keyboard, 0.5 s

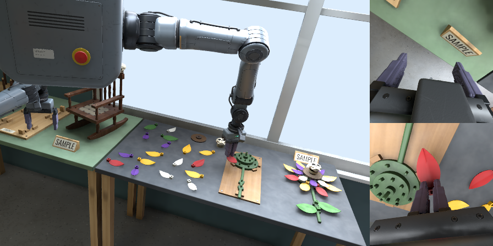R 294 665 1067, 0 100 0, -95 0 -32, 13. L -542 616 1046, 0 100 0, 98 0 17, 94. Base. Camera 739, 6 45 89, 99 -13 0

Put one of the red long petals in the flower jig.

R> d88 f13 s23 e11 x4
